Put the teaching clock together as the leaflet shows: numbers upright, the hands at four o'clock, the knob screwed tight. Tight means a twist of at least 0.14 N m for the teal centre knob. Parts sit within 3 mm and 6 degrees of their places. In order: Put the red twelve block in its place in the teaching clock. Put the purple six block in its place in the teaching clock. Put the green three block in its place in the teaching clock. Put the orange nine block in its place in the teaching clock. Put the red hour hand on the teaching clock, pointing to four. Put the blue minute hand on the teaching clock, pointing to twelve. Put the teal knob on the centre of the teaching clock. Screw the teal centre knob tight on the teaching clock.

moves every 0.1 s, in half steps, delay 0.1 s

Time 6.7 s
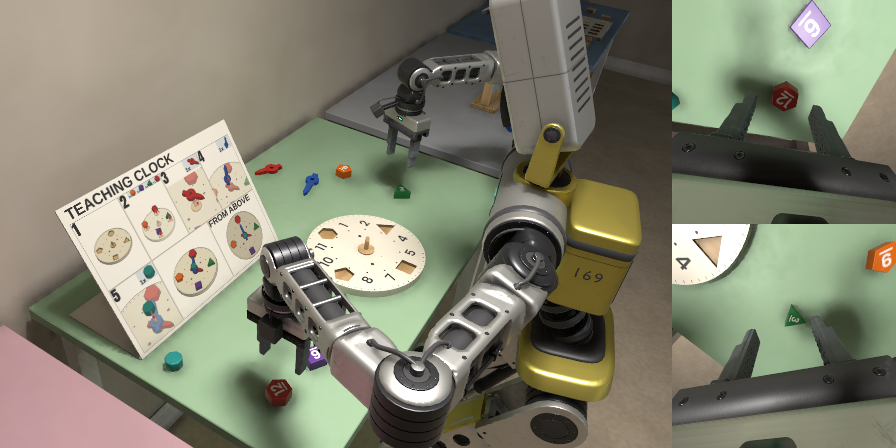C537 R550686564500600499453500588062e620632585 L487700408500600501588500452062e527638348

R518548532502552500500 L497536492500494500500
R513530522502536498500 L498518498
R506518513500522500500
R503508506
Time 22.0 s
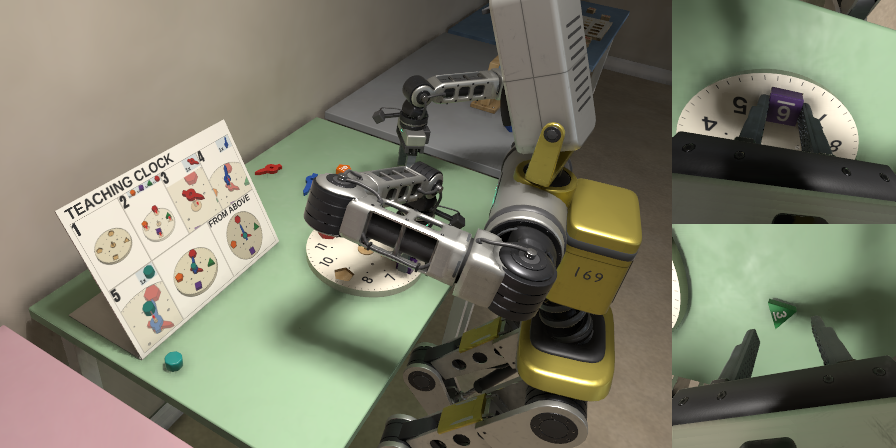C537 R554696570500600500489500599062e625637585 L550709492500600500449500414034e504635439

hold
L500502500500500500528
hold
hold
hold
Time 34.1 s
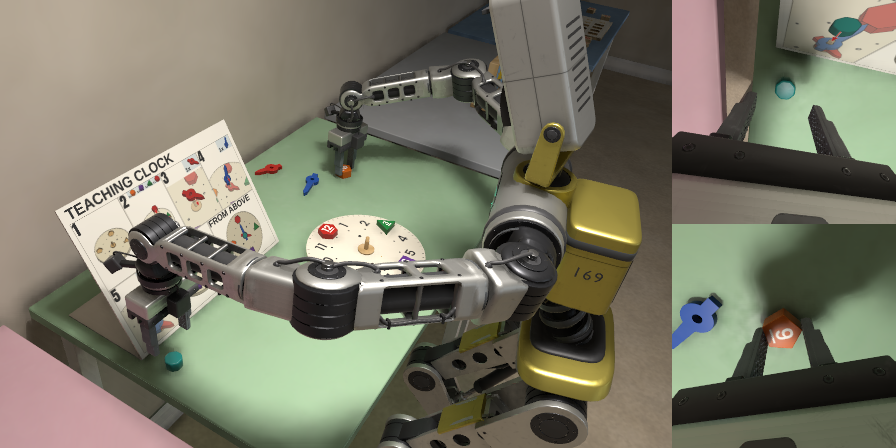C537 R517711591500600500565500576040e586637582 L439696420500600500553500585062e501634385

R500442500e510470499
R500426500
R498434500
R500458500
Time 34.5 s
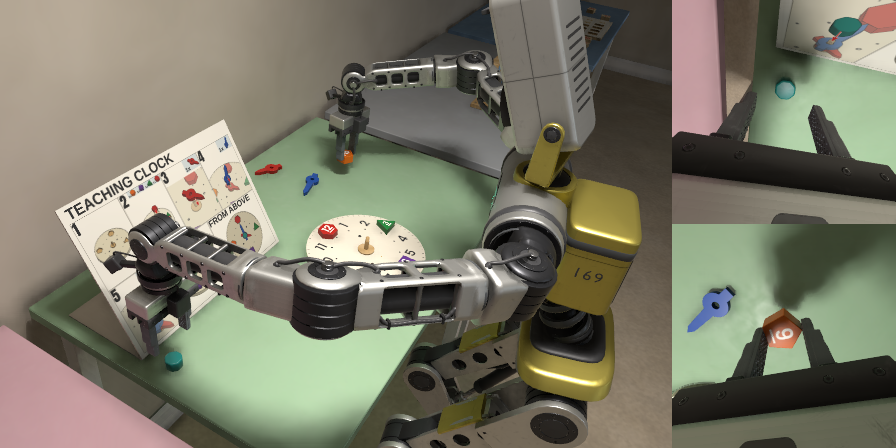C537 R517698591500600500565500576040e587631582 L439696420500600500553500585062e501634385

R500482500
hold
hold
R498500484500492500500
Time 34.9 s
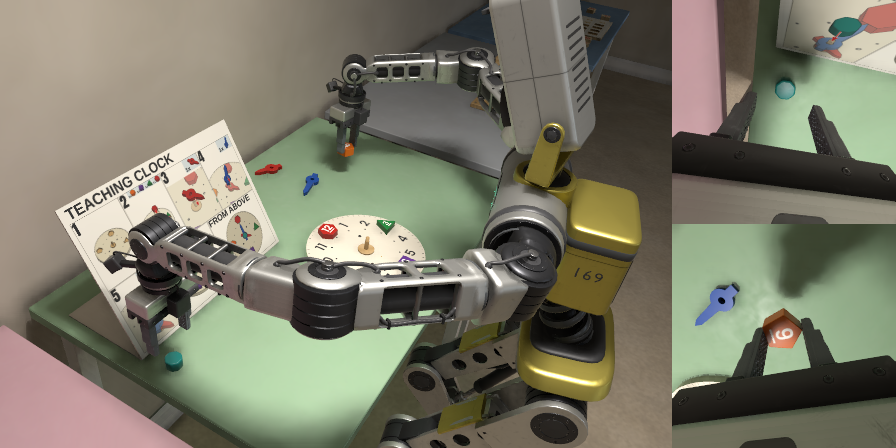C537 R517694591500600500565500576040e588630582 L439696420500600500553500585062e501634385

R499500462500482500500
R499498429500468500500
R498498401500454500500
R499500381500444500500
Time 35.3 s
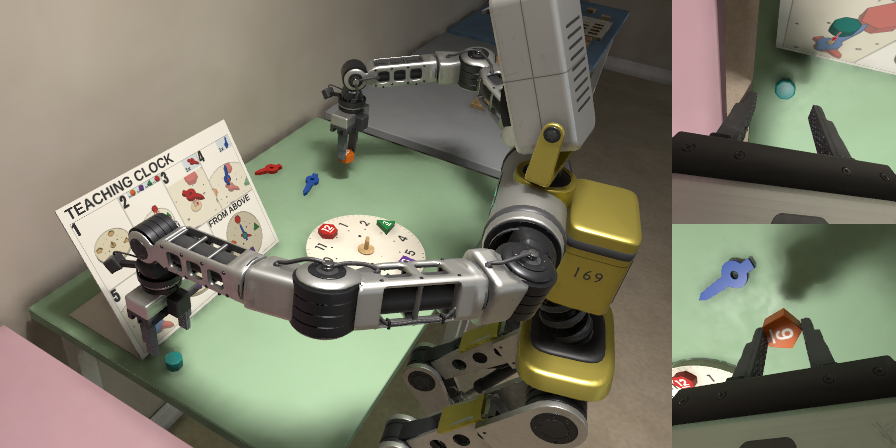C537 R517694576500600500545500589040e588629581 L439696420500600500553500585062e501634385

R498500373500442500500
R500502371498440500500e466486484
R500500369498440500500
R498500369498440500500
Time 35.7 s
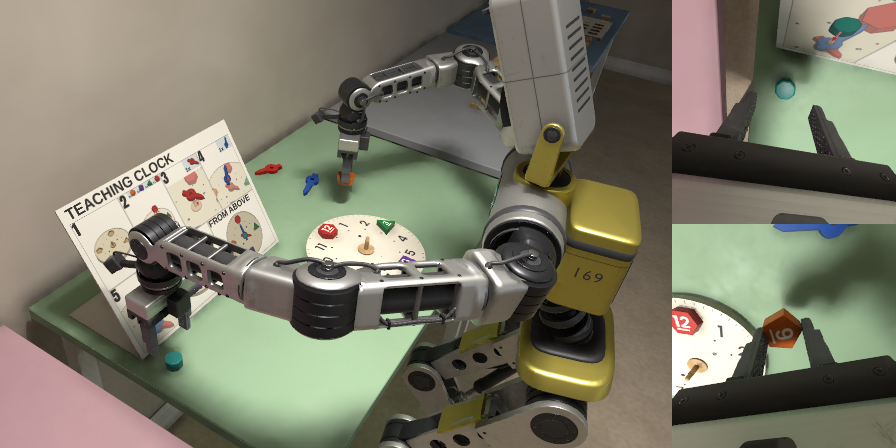C537 R516694552500600501507499600040e583627579 L439697420500600500553500585062e501634385

R498500371498440500500
R498500371500440500500
R498500371500440500500e428490447
R498500371498440500500e429488439
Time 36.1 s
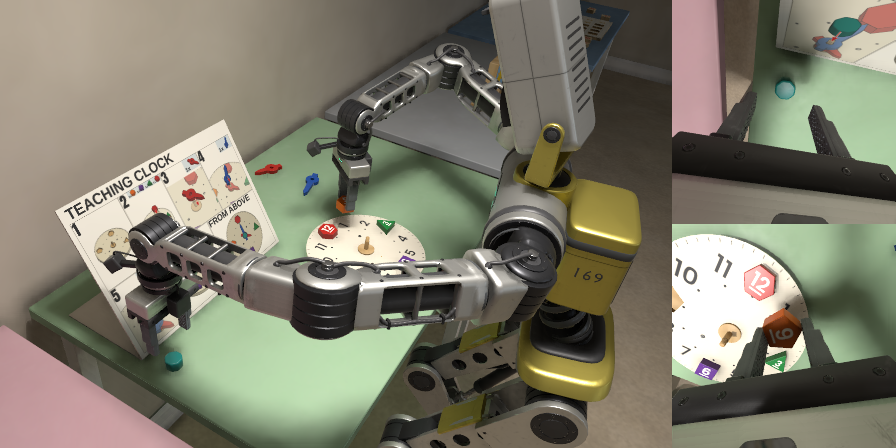C537 R515694520500600501456499590040e566624569 L439696420500600500553500585062e501634385

R500500371498442500500
R499502375500442500500
R498508383500446500500
R497530407498458500500
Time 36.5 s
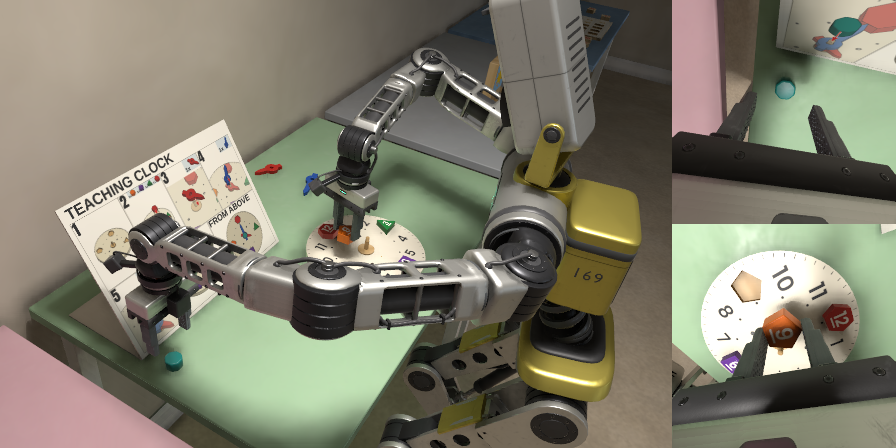C537 R515694495500600501425500567040e554624557 L439696420500600500553500585062e501634385

R498550437498470500500
R500550470498484500500
R499538490
R500520498500500502500
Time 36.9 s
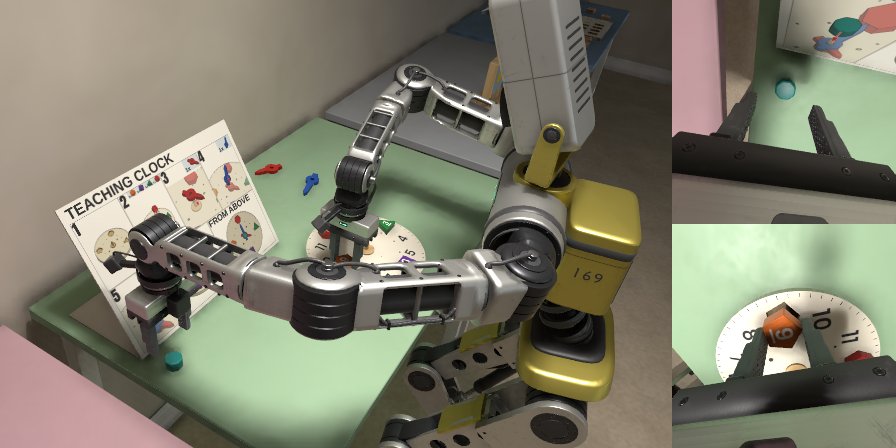C537 R515704483501600500414501551040e545630546 L439696420500600500553500585062e501634385

R500506500
hold
hold
R500504502
R498508502
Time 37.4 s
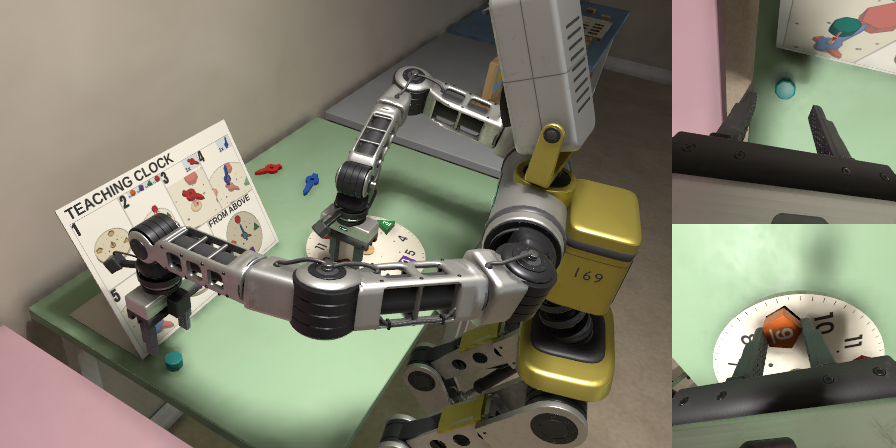C537 R515705483500600500414500551040e545631546 L439696420500600500553500585062e501634385

R498510502500502500500
R500512500
R500514500
R500516500
